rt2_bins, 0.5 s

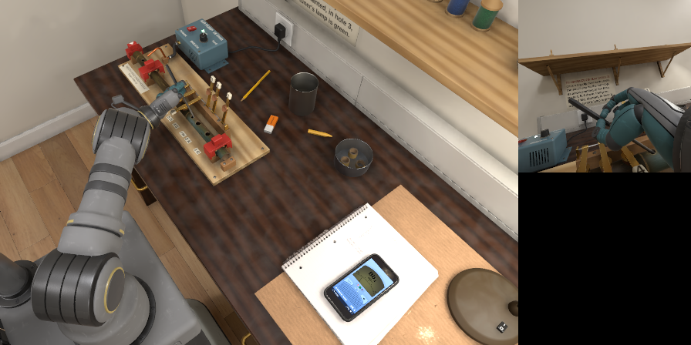R 463 475 108, 74 62 -27, 66 -56 51, 0, tips 16 30 90, 18 45 92, 5 38 52. Base. Camera 157 -303 884, 33 45 -83, 80 -60 0

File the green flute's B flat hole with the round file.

0 128 128 128 128 128 128 255 128 128 128 128 127 127 128 128 128 128 128 128
